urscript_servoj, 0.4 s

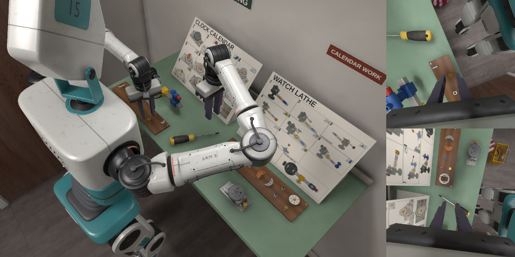R joints 102 38 -82 103 -78 102 -17, 433 -159 198, 0 0 -100, -99 11 0, 28. L joints 91 35 -94 126 -91 86 160, 329 102 61, 0 0 -100, -93 36 0, 32. Torso joints 389. Base. Camera -119 -585 1003, 44 42 -79, 70 -72 1
servoj([1.7760, 0.6719, -1.4369, 1.7996, -1.3532, 1.7872, -0.3036]) # right
rq_move(198) # right
servoj([1.5953, 0.6123, -1.6439, 2.2032, -1.5909, 1.5081, 2.7959]) # left
rq_move(192) # left
set_torso([0.389])
set_base([0.000, 0.000, 0.0000])

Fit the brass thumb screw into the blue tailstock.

servoj([1.5426, 0.6087, -1.6873, 2.1948, -1.6690, 1.4739, 2.7973]) # left
set_base([0.000, 0.000, -0.0001])
